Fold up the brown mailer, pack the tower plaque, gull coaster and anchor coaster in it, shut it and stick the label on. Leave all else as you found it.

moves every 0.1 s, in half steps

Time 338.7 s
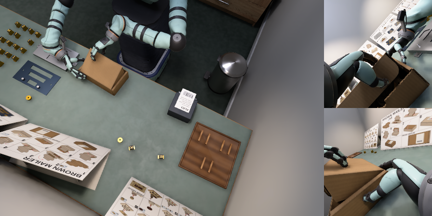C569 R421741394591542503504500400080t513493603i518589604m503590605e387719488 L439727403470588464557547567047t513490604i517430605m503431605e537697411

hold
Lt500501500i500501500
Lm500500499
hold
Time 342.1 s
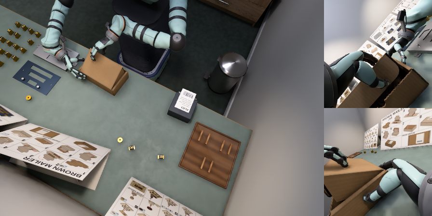C569 R421741393591542503504500400080t513493602i518589604m503590605e387719488 L439727403470588464557547567049t513492604i518430605m503431605e537697411

hold
hold
hold
Ri500502499
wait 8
Ri500503498
Ri500503498
Ri500503498
Ri500502498
Ri500502498
Ri500503498
Ri500503498
Ri500504498
hold
Ri500504497
Ri500502499
Ri501500500
Rt500501500i501500500
hold
Ri500501500
hold
L500504500t500499500
L500512500502500500500t500501500i500501500
L500516500508500494500i500499500m500499500
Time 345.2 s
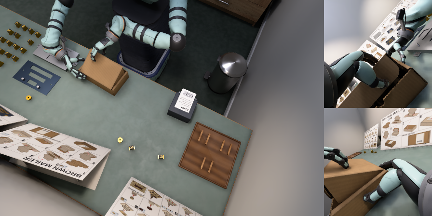C569 R421741394591542503504500400080t513493602i518590604m503590605e387719488 L439728403470588464557547567049t513492604i518430605m503431605e537697411

Ri500499500 L498516498515500485500t500501500i500498500m500498500
Rt501501500 L498512498523500481500
L500508500527500479500e482468493
L502508506527500477500t500498500
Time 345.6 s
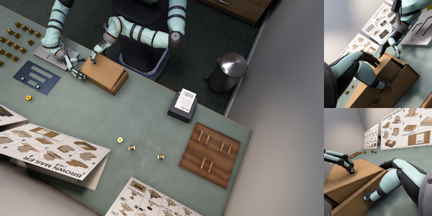C569 R421741394591542503504500400080t513494602i518590604m503590605e387719488 L439732403482596479562528573054t513495604i518428605m503428605e534693410

Ri500499501 L505508512525500479500t500498500m500501500
Rt501500501 L507508518523500481500t500499500m500502500
L511510519521500481500m500503500
L509508514515502487500m500503500
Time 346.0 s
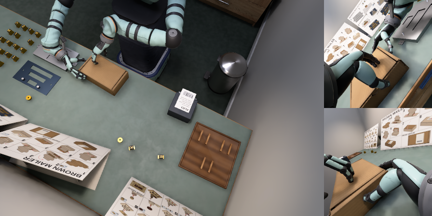C569 R421741393591542503504500400080t513493603i518589604m503590605e386719488 L441735407497600497565504576053t513494604i518427605m503428605e530689409

Li500501500
Rt501501500 L502498502502500498500i500502500
hold
Li500503500
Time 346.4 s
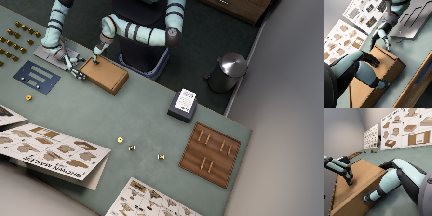C569 R421741393591542503504500400080t513493603i518589604m503590605e386719488 L441735407500600500565500576053t513494604i517426605m503430605e530688409

L502500502m500499500
Li500504500
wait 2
Ri500501500 L502504502
Li500504501
L502504502
Lm500499501
Li501505500
Ri500499500
Ri499500500
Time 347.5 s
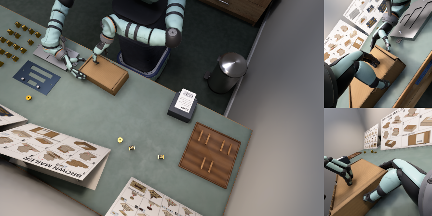C569 R421741394591542503504500400080t513493603i518588604m503590605e387719488 L441735407499600499565501576052t513494604i518428605m503429605e530689409

Ri500501500 Lm500500499
Ri500501500 Lm500500499
Li500504500m500500499
Lm500500501
Lm500500501
hold
hold
Rt500501500
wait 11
Rt501500500
hold
hold
Li499504500
hold
hold
hold
hold
hold
hold
hold
Li500504501
hold
hold
Li500504500
hold
hold
hold
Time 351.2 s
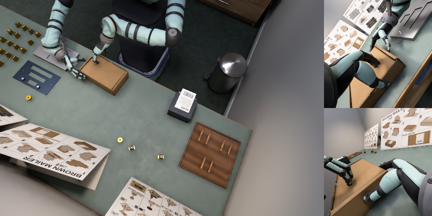C569 R421741394591542503504500400080t513493603i518589604m503590605e387719488 L441735408499600499565501576052t513494604i518428605m503429605e530689409

hold
hold
hold
hold
hold
Li501503499
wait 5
Li499501501
Li499500501
hold
hold
Li499500500
Li499499500
L502506500
hold
Li500498500
hold
hold
hold
Li499497500
hold
hold
hold
Li500496500
Lm501501500
hold
hold
hold
Li499496501m500501501
hold
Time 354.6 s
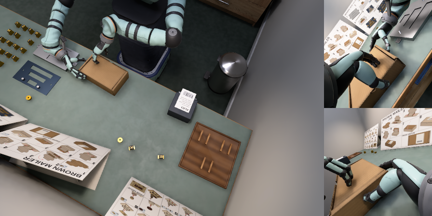C569 R421740394591542503504500400080t513493603i518589604m503590605e387719488 L441735408499600499565501576052t513494604i518429605m504429605e530689409

Li499495501
Li500495500
hold
Li500495499m500502500
Ri500499500
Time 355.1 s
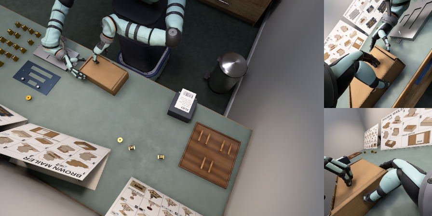C569 R421740394591542503504500400080t513493603i518590604m503590605e387719488 L441735408499600499566501576052t513494604i518429606m504429605e530689409

R494492500 L502490498t500494500i500500499m500506500
R478480499500500502500 L502456500i500504500m500505500
R470468504498498508500t499498501 L513438489498498500500i500505500
R473458515497494520500t499497500 L542456468496498502500t499497500i500505500
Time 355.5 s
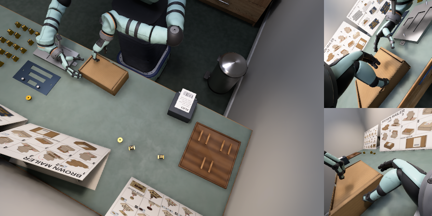C569 R416737393590544504505499400080t514493603i518589604m503590605e385716488 L442728406499600499565501576044t513489604i517430605m504434605e531684409

R479456521496492530500t499497500 L566478451494496504500i500501500m500501500
R485458521496490534500 L573486444492496506500t500488498i500507499m500505499
R487462519498490534500 L573486442492496506500t500499500i500501500m500501500
R485462519496490532500t500499500 L571486440492496504500i500502500m500499500
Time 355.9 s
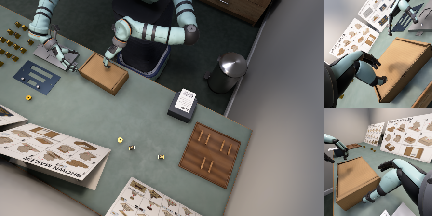C569 R411728398573568508513498401080t513490603i518589604m503590605e377708490 L459724392495600493562509578034t513483604i517435605m504437605e549682410

R483464519494488530500 L571488442492496504500
R481468517494484530500 L569486444492496504500
R481474513494482530500 L569486444494494504500
R478480509491482528500 L571486442494494506500
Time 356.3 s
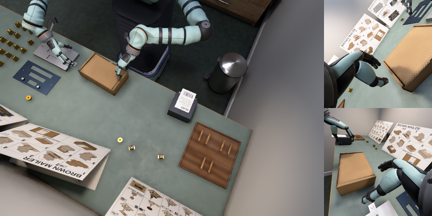C569 R406723401554583511525497403080t513489603i518589604m503590605e374700491 L475721379491599488559515579039t513486604i517435605m504435605e565681414

R476482507489480527500 L571486442492496506500
R476486505489478527500 L571488444492496504500
R474490503489478525500 L556488457494496504500
R474492503487478523500 L527492479496498502500
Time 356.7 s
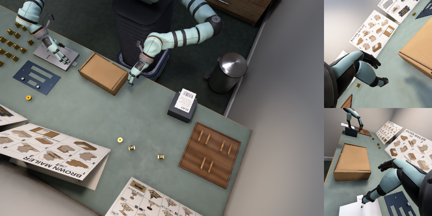C569 R400721401535593511541495409080t513489603i518589604m503590605e374696489 L488719368488598483556521580039t513486604i517435605m504435605e576678420

R474494503487478523500 L506496496
R472496503489478523500
R474494503489476523500
R476494503487476525500
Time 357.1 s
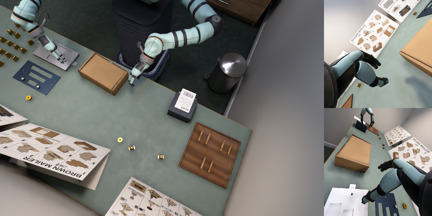C569 R393721401516598507558496419080t513489603i518589604m503590605e374694487 L488719367488598483556521580039t513486604i517435605m504435605e577678421

R474496503487478525500
R474494503487478523500
R480494505491482518500
R488496505497490510500
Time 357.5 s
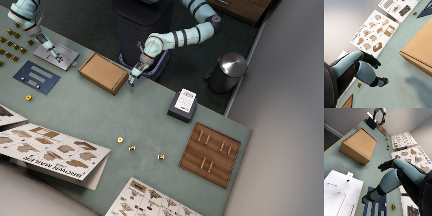C569 R388720401501600500570500428080t513489603i518589604m503590605e374692487 L488719367488598483556521580039t513486604i517435605m504435605e577678421

hold
hold
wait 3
L498496504
hold
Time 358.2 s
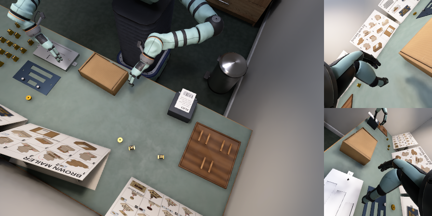C569 R387720401500600500570500429080t513489603i518589604m503590605e374692487 L488719367488598483556521580039t513486604i517435605m504435605e577678421

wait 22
B500500501
B495500510
B486499526
B478497541
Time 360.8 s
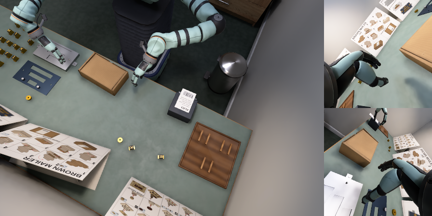C569 R393721399501600501573500431080t513489603i518589604m503590605e377692485 L495720369489598483553520582039t513486604i517435605m504435605e582678427

B475497548
R504492508498500500500 B476498545
B482498533
B492499515
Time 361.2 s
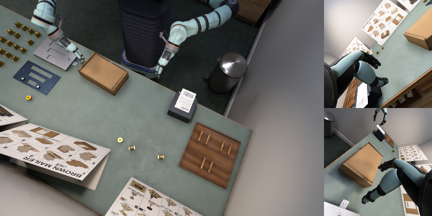C569 R416719399500600499581500441080t513489603i518589604m503590605e387692480 L520718382491598480542522588039t513486604i517435605m504435605e598678448

hold
hold
hold
hold
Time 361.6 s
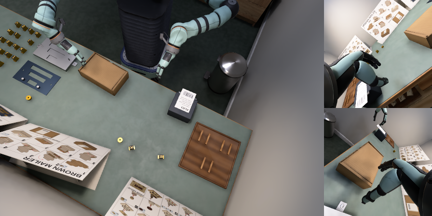C569 R415721396500600500581500442080t513489603i518589604m503590605e388692479 L520720381491598481542521588039t513486604i517435605m504435605e598678449

hold
hold
hold
hold
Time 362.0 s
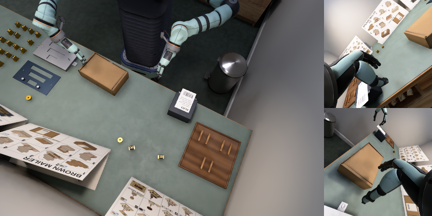C569 R416720397500600500581500442080t513489603i518589604m503590605e388692480 L520719382491598481542521588039t513486604i517435605m504435605e598678449

hold
hold
hold
hold
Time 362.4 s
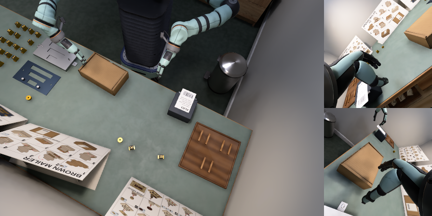C569 R415720397500600500581500442080t513489603i518589604m503590605e387692480 L520719382491598481542521588039t513486604i517435605m504435605e598678449

hold
hold
hold
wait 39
Rt500509501i500492501m500495500 L530502496486498507500
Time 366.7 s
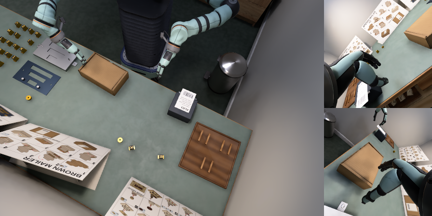C569 R415720397500600500581500442080t513489603i518589604m503590605e387692480 L521719381490597479541523588039t513486604i517435605m504435605e598678449

Rt500515501i500486501m500490500 L562506491471498514500
Rt500516501i500485501m500487500 L574508490467498516500
Rt500514500i500487500m500487500 L574508490467498516500
Rt500511500i500489500m500487500 L572510490467498516500
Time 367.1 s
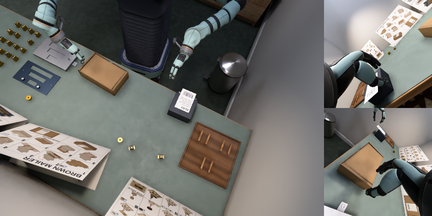C569 R416720397500600500581500442054t513507604i517571605m503576605e387692480 L537721378480587456536549580039t513486604i517435605m504435605e609679461

Rt500506500i500495500m500488500 L568512490467498516500
Rt500505500i500496500m500495500 L567512488465498514500
Rm500496500 L567510488465500516500
Rt500509500i500494500m500499500 L569510486465498516500
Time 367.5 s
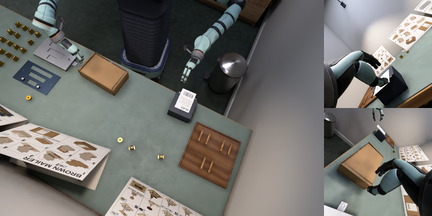C569 R415720397500600500581500442041t513513604i517566605m503567605e387692480 L551723374470571436529571564039t513486604i517435605m504434605e616691472

Rt500501500i500499500m500498500 L571514484467496516500
Rt500507499i500494499m500497499 L551526475477496511500
Rt500497500i500502500m500499500 L522536467484496507500
L503524478
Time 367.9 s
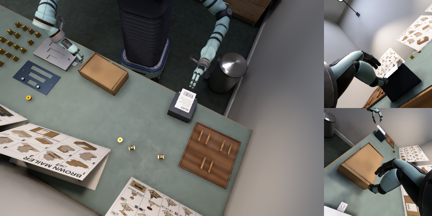C569 R416720397500600500581500442034t513517604i517563605m503565605e388692480 L560729368467558425523582553039t513486604i517435605m504435605e609720480

hold
hold
hold
L500496502
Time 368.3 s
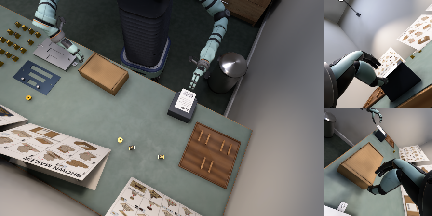C569 R416720397500600500581500442039t513514604i517565605m503566605e387692480 L560729368468557425522582553039t513486604i517435605m504435605e608722480

hold
R498498502
R498498502 L498496502
R498498504
R498498504
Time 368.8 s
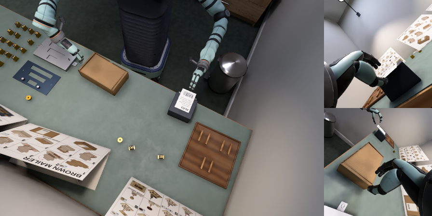C569 R415720397500600500581500442039t513514604i517565605m503566605e387692480 L560729367468557425522582553039t513486604i517435605m504435605e608722480

hold
hold
L493504488t500495500i500505500m500505500
L487512473
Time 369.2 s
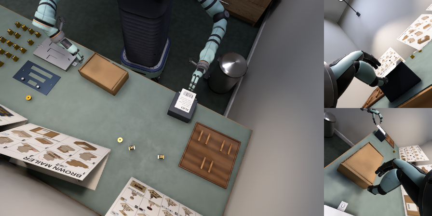C569 R415720397500600500581500442039t513514604i517565605m503566605e387692480 L559731365468557425522582553035t513485604i517437605m504437605e607723479

L484510469
L487504475t500496500i500505500m500504500
L491500482t500497500m500504500
L493500490t500496500i500505500m500504500
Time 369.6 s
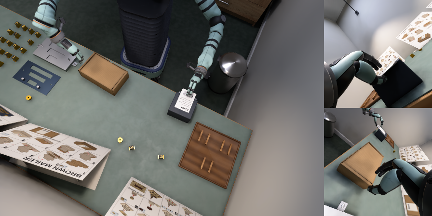C569 R415721397500600500581500442039t513514604i517565605m503566605e387692480 L556733359467557425522582553025t513480604i517443605m504442605e602725473

L496498496t500496500i500505500m500504500
L498498502t500496500i500505500m500504500
L500498504t500496500i500505500m500504500
L502496504t500496500i500505500m500504500
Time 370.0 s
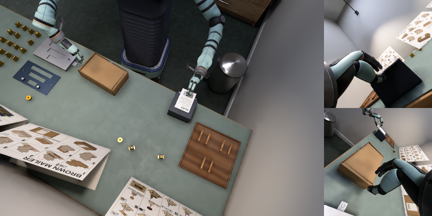C569 R415721397500600500581500442039t513514604i517565605m503566605e387692480 L556733359468557425522582553016t513476604i517448605m504446605e601726473

L500492506t500496500i500505500m500504500
L500490506t500496500i500505500m500504500
L500490506t500496500i500505500m500504500
L500488506t500496500i500505500m500505500
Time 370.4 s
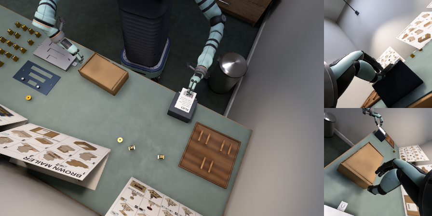C569 R415721397500600500581500442039t513514604i517565605m503566605e387692480 L556732360468557425522582553006t513471604i517454606m504451605e602725473

L500488506t500496500i500505500m500505500
L500490504t500495500m500505500
Lt500495500m500505500
Lt500495500
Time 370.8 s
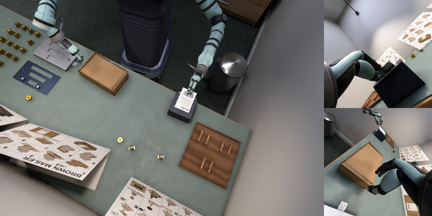C569 R415721397500600500581500442039t513514604i517565605m503566605e387692480 L557731360468557425522582553000t513468605i517456606m504456606e603723473

Lt500498499i500504499m500500499
Lt500493497i500507497m500502498
Lt501488495i499510496m500503498
Lt501486494i499510496m500504498
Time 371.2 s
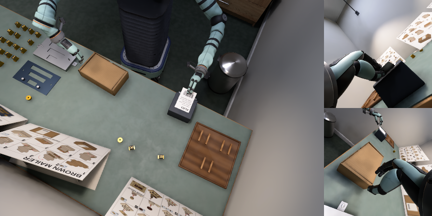C569 R415721397500600500581500442039t513514604i517565605m503566605e388692480 L556731360468557425522582553000t513467604i518458605m504457605e603723473

L500492504
L500480504t501487495i499510496
L498466504
L500454504
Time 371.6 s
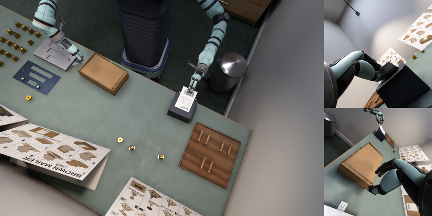C569 R415721397500600500581500442039t513514604i517565605m503566605e387692480 L556726360468557425522582553000t513466604i518458605m504457605e605720473

L500444508
L499432512
L493428514
L465440522500502500500e517432485
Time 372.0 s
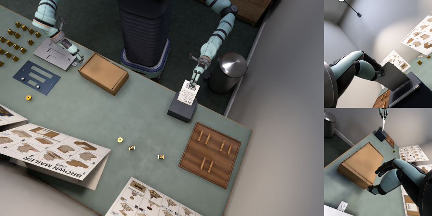C569 R415721397500600500581500442039t513514604i517565605m503566605e387692480 L555712363468557425522582553000t513466604i518458605m504457605e611707472

L435458527500504500500
L419478528
L411492527500504498500
L409496527
